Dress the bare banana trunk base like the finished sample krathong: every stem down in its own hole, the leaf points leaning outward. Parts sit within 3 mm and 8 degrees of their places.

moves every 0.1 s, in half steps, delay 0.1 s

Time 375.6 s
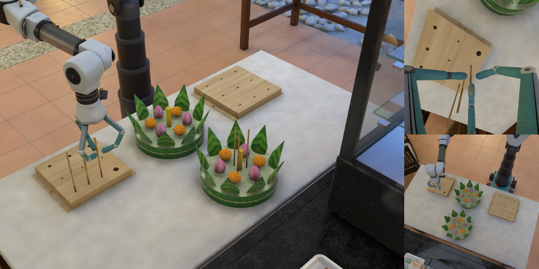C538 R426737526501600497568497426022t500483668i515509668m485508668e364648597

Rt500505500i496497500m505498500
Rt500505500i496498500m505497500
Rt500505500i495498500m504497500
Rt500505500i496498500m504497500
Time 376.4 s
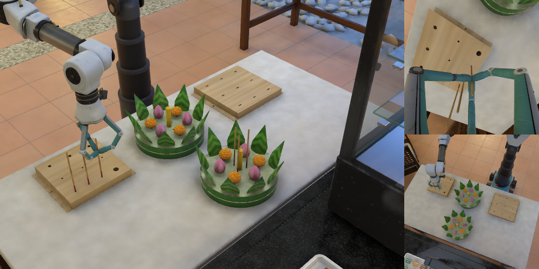C538 R426737526501600496568497426001t500494669i507504669m495503669e364648597

Rt500506495i492496494m507496494
R501498504
R501494504t500505497
R501474504
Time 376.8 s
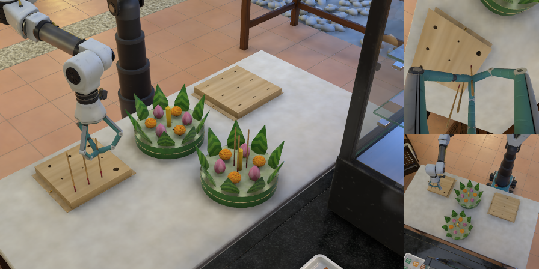C538 R426737526501600496568497426000t500494667i506504667m495503667e364648597

R501450504
R503424509
R511410518
R530394538500498500500
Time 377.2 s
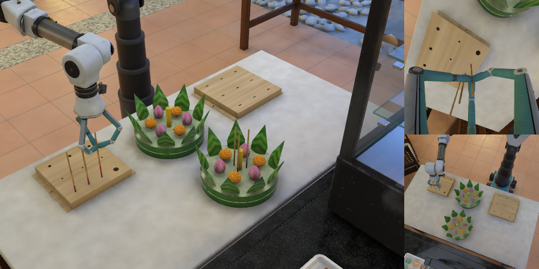C538 R426729527501600496568496427000t500494667i506504667m495503667e362645597

R546386560500496500500e490464499
R561386581501492498500e492464498
R571398595501492498500
R579418606501490498500
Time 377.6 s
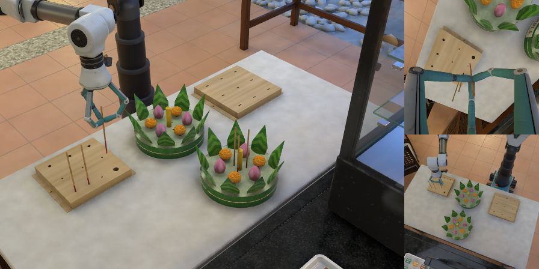C538 R435710537502600496570495429000t500494667i506504667m495503667e360639597

R586442614501490498500
R591472620501488498500
R592502624501488498500e528508492
R590534622501488498500e532514491
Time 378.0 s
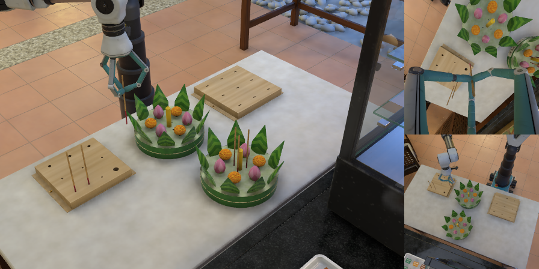C538 R449701556503600495574494433000t500494667i506504667m495503667e364638596

R585556614501490496500
R575578602501492496500
R565590589501492496500
R543590563
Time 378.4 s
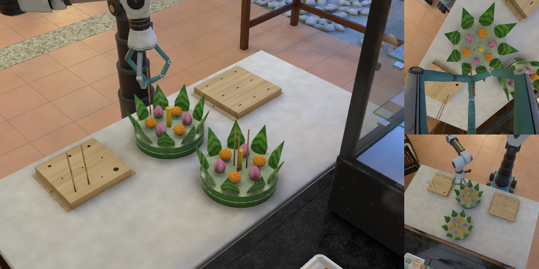C538 R464712575505600495578493438000t500494667i506504667m495503667e371644595

R526578537
R510550516
hold
R499504504498500499500
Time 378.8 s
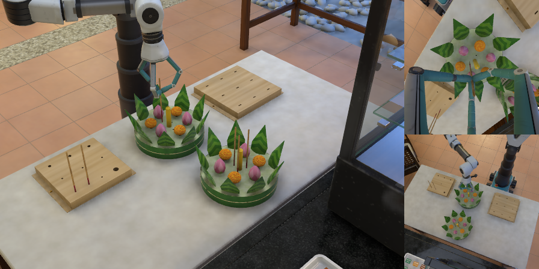C538 R468725582506600496579493439000t500495667i506504667m495503667e373649595

hold
hold
R498502501
R496506499
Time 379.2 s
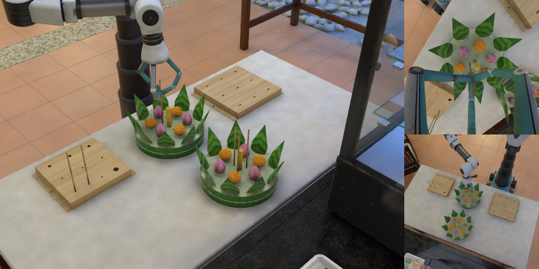C538 R468725582506600495579492439000t500495667i506504667m495503667e373649595

R498508499
R499506502
hold
hold
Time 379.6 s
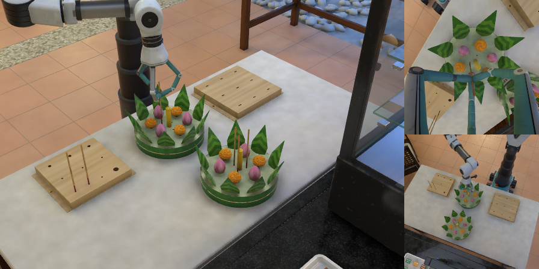C538 R468727581506600495579492439000t500495667i506504667m495503667e373649595

hold
R501494502501500498500
hold
R501496502
R501500504
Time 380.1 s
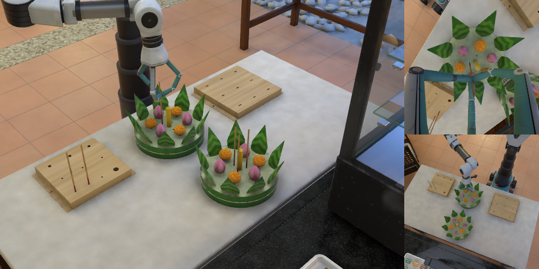C538 R468726581507600495579492439000t500495667i506504667m495503667e372649595

hold
hold
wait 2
R499500502
R499502504
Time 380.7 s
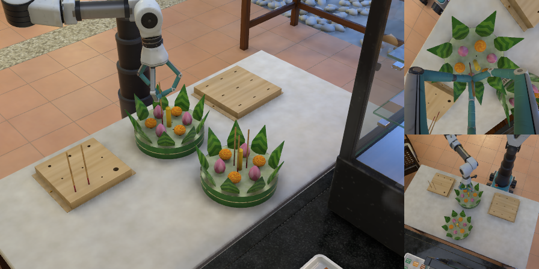C538 R468727581507600496579492439000t500495667i506504667m495503667e372649595

R499506504
R499508504t500504498i492496495m507497496
R499510502
R501510502
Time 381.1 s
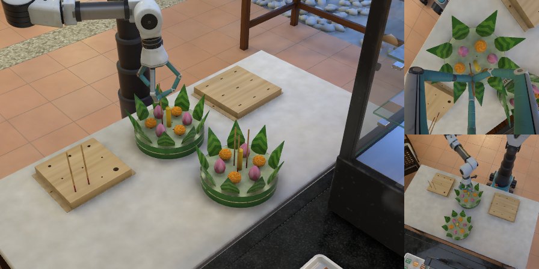C538 R468728581507600496579492439000t500494667i506504667m495503667e372650595

R501510502
R501510504
R499510504
R499510504
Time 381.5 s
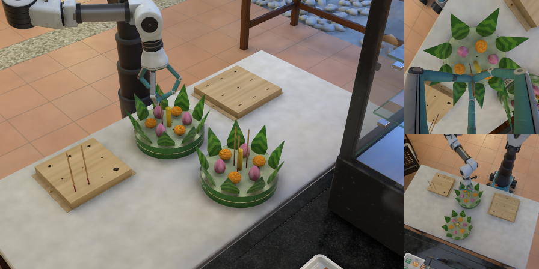C538 R468730582507600496579492439000t500494667i506504667m495503667e372651595

R501510502
R501510502
R501510502
R499510502
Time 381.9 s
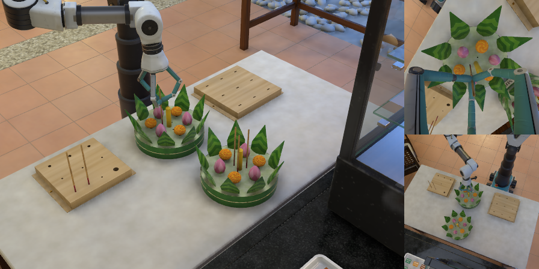C538 R468733582507600496579492439000t500494667i506504667m495503667e372652596

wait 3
Rt500502499i496498498m504499498
Rt500499500i499500500m501500500
Ri501500500m499500500
Rt500498500i501501500m498500500
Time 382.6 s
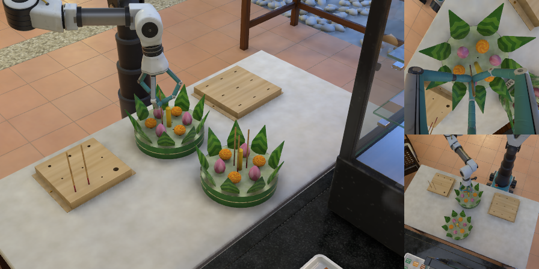C538 R468734581507600496579492439002t500493667i507504667m494504667e372652596

Rt500498500i502501500m498501500
Rt500497500i502501500m498502500
R501498504t500492500i507504500m493504500
Ri505503500
hold
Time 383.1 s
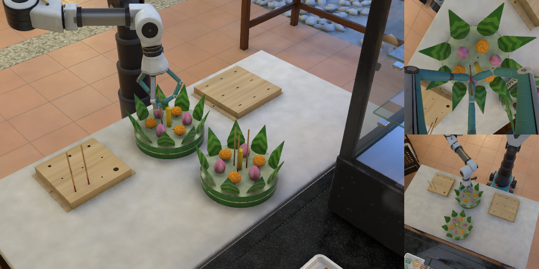C538 R468734582507600496579492439017t500485667i513508667m488507667e372652596

hold
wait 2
R499470502t500499500i502501500m499501500
R498442499t500499501e493472496
R491410489
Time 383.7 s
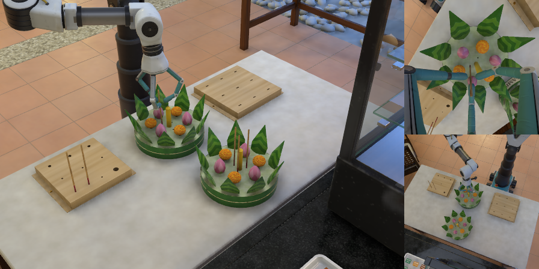C538 R468730581507600495579492439021t500483667i515509667m486509667e372651595

R478400477501502502500
R454420446501504502500
R431450418501506502500
R414478398501508502500
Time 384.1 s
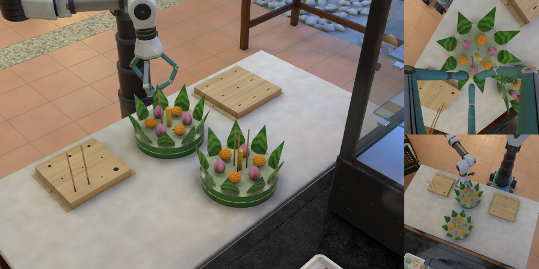C538 R461717573506600496578493438022t500483668i515509667m485509667e367644596

R407490392501510502500
R407496392501510504500e461482511
R407498392501510504500
R410496391501510504500
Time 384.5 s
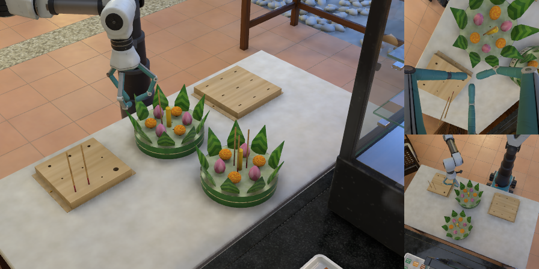C538 R445716554504600497574495433022t500483668i515509667m485509667e360641597

R410496391499510504500
R407496392499510504500
R407500392499510504500
R412508398499508504500
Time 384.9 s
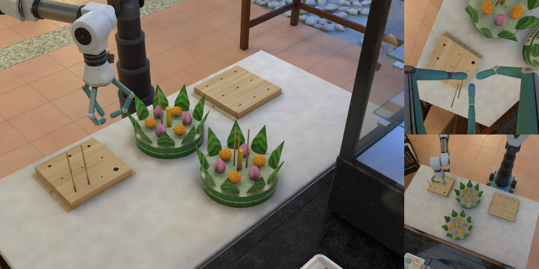C538 R429716534502600497570497429022t500483668i515509667m485509667e359641598

R420518407499508504500
R443534432e525508493
R467544463
R489534488
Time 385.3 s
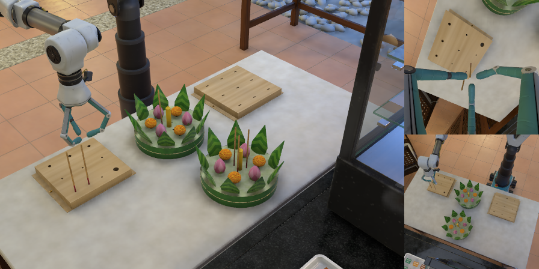C538 R418721520501600498568498426022t500483668i515509667m485509667e363642597

hold
R501502502
hold
hold
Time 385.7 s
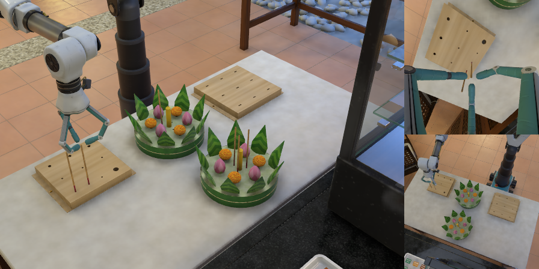C538 R418724519500600497568498426022t500483668i515509667m485509667e363643597

R501508502
R501520502
R501536502499500498500
R501542502
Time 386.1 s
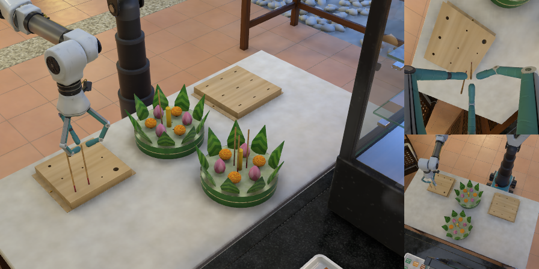C538 R418727519500600497568497426022t500483668i515509667m485509667e363644597

R501544502
R501540502
R501534502
R499526502
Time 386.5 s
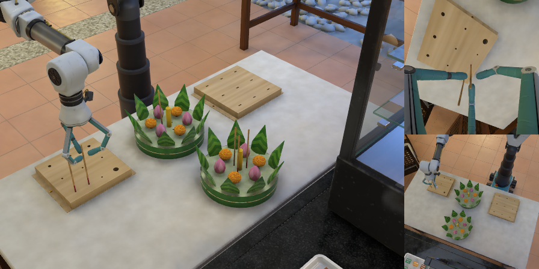C538 R418735519501600497568497426022t500483668i515509667m485509667e365647597

R499514504
hold
hold
hold
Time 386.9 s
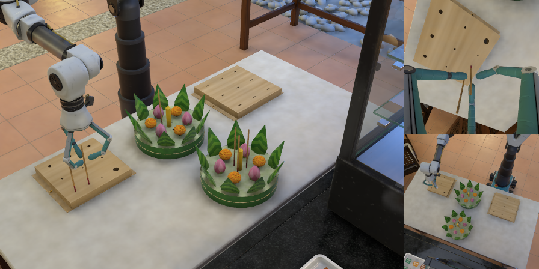C538 R418737519501600497568497426022t500483668i515509667m485509667e365648597

Rt500505499i496498500m504497500
hold
Rt500505500i496498501m504498501
Rt500504500i496497500m504498500
Rt500505500i496497500m504498500
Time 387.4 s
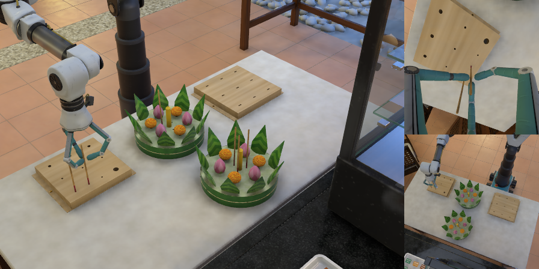C538 R418737519501600497568497426010t500489667i510506668m490506668e365648597

Rt500505500i496497500m504497500
Rt500505500i496498500m504497500
Rt500505500i496498500m504497500
Rt500501499i498499498m502499498
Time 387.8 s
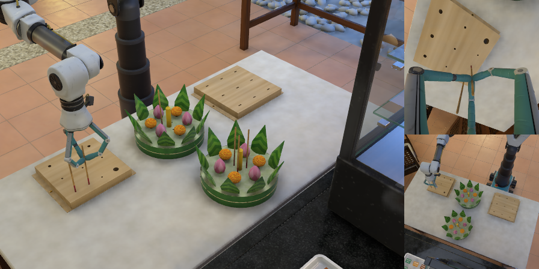C538 R418737519501600497568496426001t500495668i507504668m494503668e365648597

Rt500503497i495497496m505498496
Rt500505495i492495494m508496494
hold
R501486502t500504497i493496496
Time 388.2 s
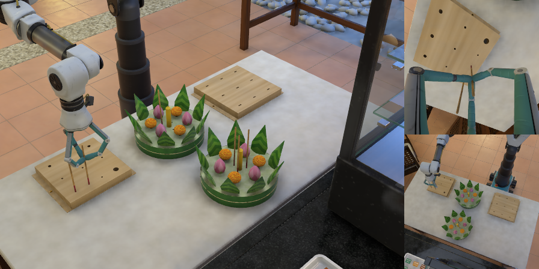C538 R418737519501600497568496426000t500495666i507503667m494503667e365648597

R501466504t500504498
R503444505
R503428509500502500500m507497496
R517416520500504500500
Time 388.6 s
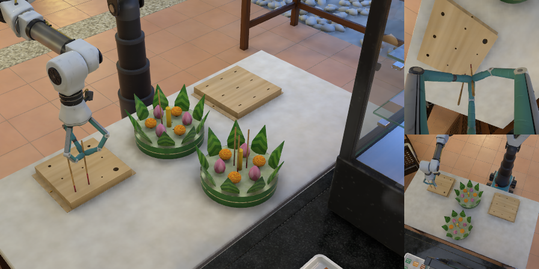C538 R418730519501600496567496426000t500495666i507503667m495503667e363645597

R536404538500508500500e492468498
R554400556500512500500e495466496
R566400570500516500500
R576412580500518500500
